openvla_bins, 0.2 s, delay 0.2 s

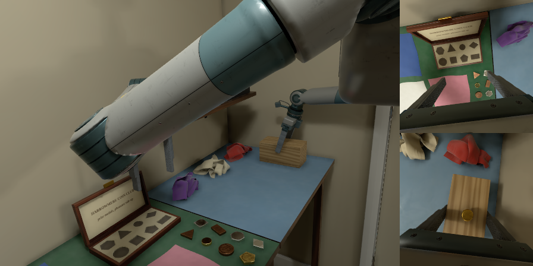R 404 65 1417, -17 87 46, 58 -29 76, 103. L -136 131 871, 8 95 29, 60 -28 75, 128. Base. Camera 589, -8 -95 -30

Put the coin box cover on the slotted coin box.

128 128 128 128 128 128 255 128 128 128 128 128 128 255 128 128 128
